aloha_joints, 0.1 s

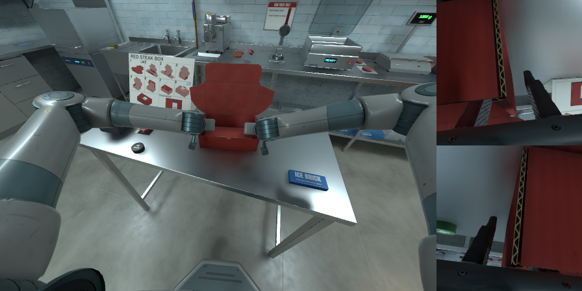R joints 98 31 -115 115 -146 72 -76, 724 -129 23, 77 0 -64, 1 100 1, 43. L joints 90 33 -102 116 33 -78 95, 721 122 36, 77 0 -63, 0 100 0, 50. Torso joints 659. Base. Head 4 45. Camera 137 7 487, 71 5 -71, 8 -100 0
[1.574, 0.575, -1.781, 2.023, 0.574, -1.363, 1.649, 0.39, 1.713, 0.542, -2.001, 2.010, -2.554, 1.251, -1.334, 0.33, 0.659, 0.000, 0.000, 0.000, 0.075, 0.781]

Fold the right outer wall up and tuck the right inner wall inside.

[1.685, 0.616, -1.720, 2.111, 0.748, -1.424, 1.597, 0.65, 1.769, 0.580, -1.955, 2.137, -2.551, 1.350, -1.276, 0.62, 0.659, 0.001, 0.000, 0.000, 0.075, 0.781]
